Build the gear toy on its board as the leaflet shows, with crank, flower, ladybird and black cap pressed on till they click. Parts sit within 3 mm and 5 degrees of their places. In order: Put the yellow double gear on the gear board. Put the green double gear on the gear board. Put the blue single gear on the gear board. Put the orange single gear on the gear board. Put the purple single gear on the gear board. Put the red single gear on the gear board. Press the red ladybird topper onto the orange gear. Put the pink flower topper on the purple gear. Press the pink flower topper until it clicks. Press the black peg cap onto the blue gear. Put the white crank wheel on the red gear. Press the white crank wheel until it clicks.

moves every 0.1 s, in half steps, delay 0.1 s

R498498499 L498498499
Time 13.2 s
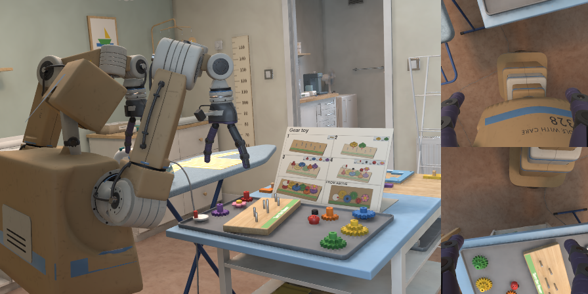C509 R499553543500600500434500576126t500426646i500574647e477492491 L439549579500600500566500425126t500575646i500426647e384490587

R497494498 L497494498
R497482498e505490507 L497482498e498484499
R497466498e508474507 L497468498e496468500
R496454500e498462508 L496454500501500498500e494456494
R496446500e483458513 L497446501e497458480
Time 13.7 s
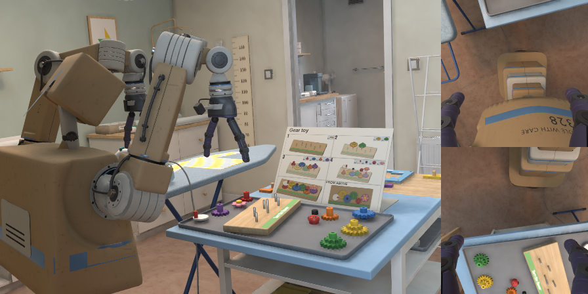C509 R499548543500600500435500576126t500426646i500574647e477489491 L439544579500600500566500425126t500575646i500426647e383486586

R498448499e484460512 L498448499e502460480
R498454499e493460508 L498454499e499458490
R498456499e497462505 L498458499e498460496
R497456501e497460505 L497456501e495458497
R497456501e500460504 L497456501e495456497
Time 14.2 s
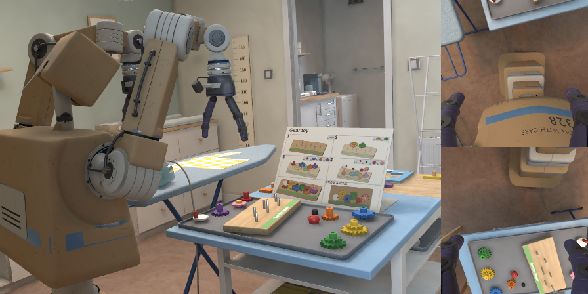C509 R499536543500600500435500576126t500426646i500574647e474478493 L439532579500600500566500425126t500575646i500426647e381475583

R498458499e502460504 L497458501e493456501
R498458499e500462504 L498458499e494458499
R498458499e500462504 L498458499e494458499
R498466499e509464500 L498466499e494458506
R497480501e516474495 L497478501e499468513
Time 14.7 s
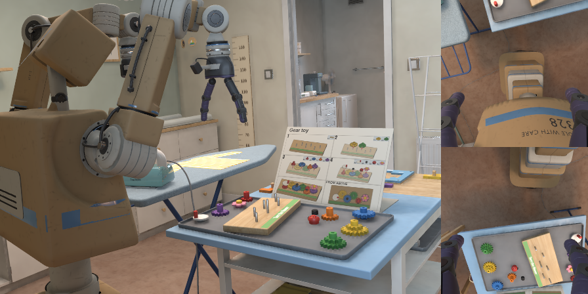C509 R499524543500600500435500576126t500426646i500574647e473466494 L439520579500600500566500425126t500575646i500426647e379463582

Le501486510
hold
hold
L497498498500500500500
L497498498
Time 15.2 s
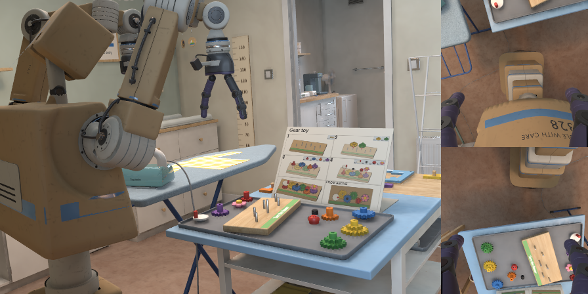C509 R499523543500600500435500576126t500426646i500574647e475463493 L439518579500600500566500425126t500575646i500426647e379458584

R503500495500496500500t500510500i500490500
R513508485500486500500t500512500i500488500
R524518474500476500500t500511500i500489500e517500473
R532524468498468499500t500508499i500490499e519500470
R537526463498464499500t500506500i500489500e523504472
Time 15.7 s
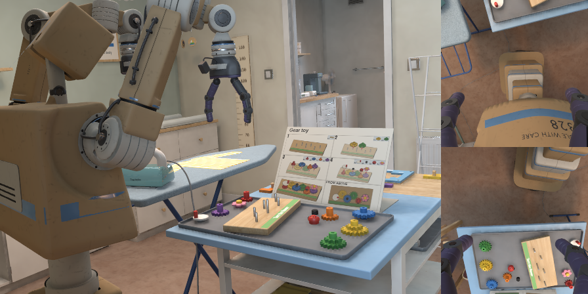C509 R503526539499600499425500566105t500439646i500561647e478463489 L439518579500600500566500425126t500575646i500426647e379459583

R537526463499464502500t500505500i500489500e531508474
R537526463499464502500t500506500i500488500
R537526463498464499500t500507500i500489500
R537528463498464499500t500508500i500489500
R537526463498464499500t500508500i500488500e526514483
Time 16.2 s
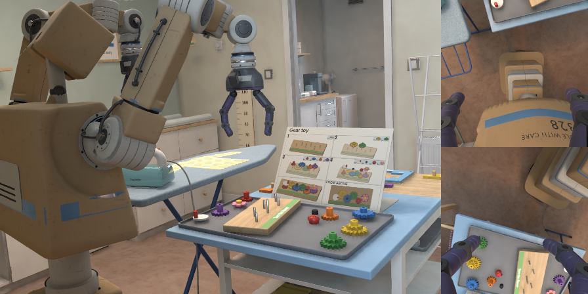C509 R514534529499600498407500537078t500449646i500543647e485464481 L440518579500600500566500425126t500575646i500426647e379458584

R537526463498466499500t500508500i500488500e531518485
R537526463498464499500t500508500i500488500e528518486
R536526465498464499500t500508500i500495500e524516486
R537526463497464498500t500511500i500495500e528518486
R537526463497464498500t500512500e531522485
